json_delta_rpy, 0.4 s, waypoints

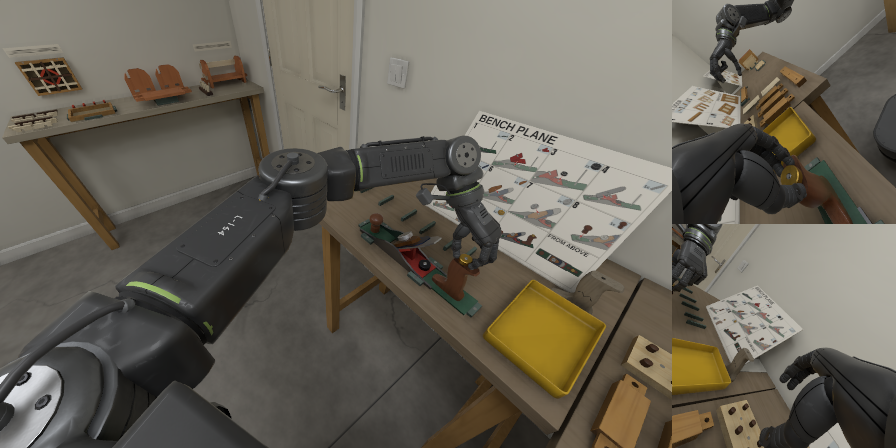R 431 -399 1041, 41 9 -91, 89 19 42, 52, tips 11 7 104, 18 72 105, 3 72 105, -8 31 50, -17 32 45. L 556 -33 970, -1 0 -100, 38 92 -1, 20, tips 17 -23 105, 20 -57 106, 4 -54 105, -9 -36 47, -18 -35 43. Base. Camera 128 37 1375, 65 35 -67, 47 -88 0

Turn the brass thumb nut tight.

{"right": {"position": {"x": -0.2, "y": 0.1, "z": 0.2}, "grip": 0.64, "thumb": {"thumb_x": 0.2, "thumb_y": 0.2, "thumb_z": -0.1}, "ring": {"ring_x": -0.1, "ring_y": 0.0, "ring_z": -0.4}, "little": {"little_x": 1.2, "little_y": -0.1, "little_z": 0.3}}, "left": {"position": {"x": -0.4, "y": 0.3, "z": -0.1}, "rotation": {"roll": 0.0, "pitch": -0.1, "yaw": -0.1}, "grip": 0.38, "thumb": {"thumb_x": -3.3, "thumb_y": 5.2, "thumb_z": 0.0}, "index": {"index_x": 0.0, "index_y": -4.8, "index_z": 0.0}, "middle": {"middle_x": 0.5, "middle_y": -6.0, "middle_z": 0.1}, "ring": {"ring_x": 0.0, "ring_y": 0.6, "ring_z": 3.6}, "little": {"little_x": 0.0, "little_y": 1.1, "little_z": 3.1}}}
